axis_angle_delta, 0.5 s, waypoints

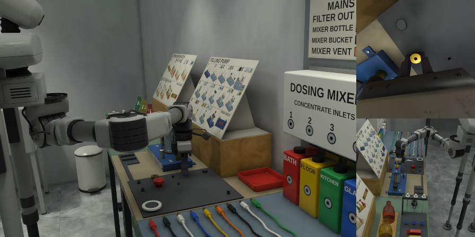R 680 -21 15, 0 0 -100, -26 -96 0, 25. Base. Camera 315 -1135 485, 29 93 -23, 95 -31 -5

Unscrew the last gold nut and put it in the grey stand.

position: 0.0 0.0 0.0; rotation: -0.53 -0.04 0.85 0.1; gripper: 3.6
